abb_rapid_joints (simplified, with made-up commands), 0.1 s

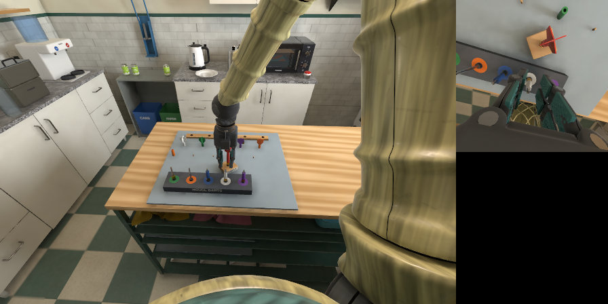R joints 151 9 5 122 -21 -32 43, 616 -227 135, -1 0 -100, -42 -91 0, 28. Torso joints 678. Base. Head -23 41. Camera 127 -32 635, 70 -29 -66, -38 -92 0
MoveAbsJ [151.2,9.5,5.4,122.1,-20.9,-31.6,43.3], v10, fine, tool0;
g_MoveTo 27.6;
Set_torso [678.3];
Set_base [0.0,0.0,0.0];
Set_head [-22.5,41.0];

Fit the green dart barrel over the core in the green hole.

MoveAbsJ [152.4,11.9,5.2,117.4,-21.2,-37.8,41.3], v300, fine, tool0;
g_MoveTo 28.4;
